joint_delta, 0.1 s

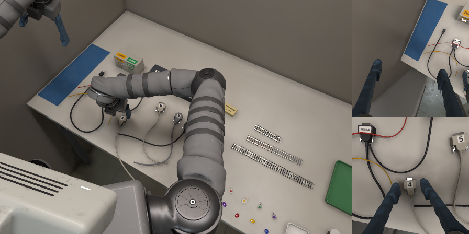R joints 82 26 -101 101 -144 96 -107, 542 -95 62, 23 -10 -97, -38 -92 0, 46. L joints 99 3 -75 49 117 -139 65, 703 90 371, 25 28 -93, -41 -84 -36, 124. Camera -54 -178 977, 50 -12 -86, -20 -98 2

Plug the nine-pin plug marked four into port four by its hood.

R489497505505486504499500 L500501500501500501500500
